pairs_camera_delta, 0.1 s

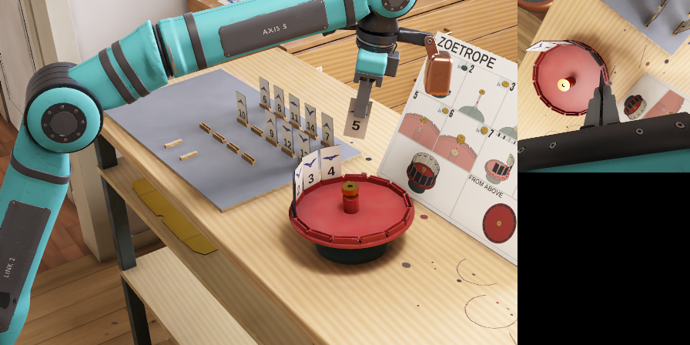R 177 -110 1495, -13 84 53, 16 -51 84, 1. Camera 888, -8 -86 -51

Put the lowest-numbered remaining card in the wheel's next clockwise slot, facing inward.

position x=+0 y=+8 z=+5 grip=-1
